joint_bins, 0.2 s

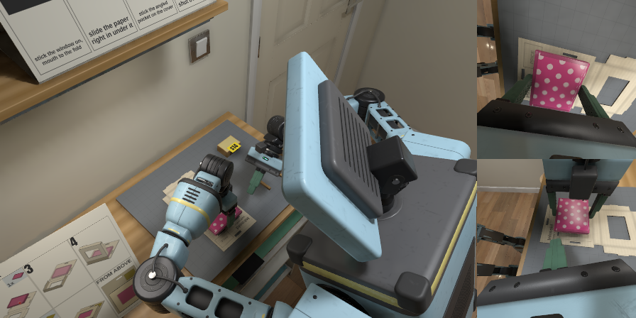R joints 98 50 -79 117 -75 51 -47, 433 -66 94, -5 75 -67, 98 17 12, 0. L joints 105 20 -81 99 81 -96 162, 474 43 57, 0 -1 -100, 99 -10 0, 89. Torso joints 413. Base. Camera 90 478 990, 38 -52 -76, -79 -61 3

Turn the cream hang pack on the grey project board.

115 148 127 155 112 91 171 0 129 124 126 122 128 131 126 195 128 128 128 128
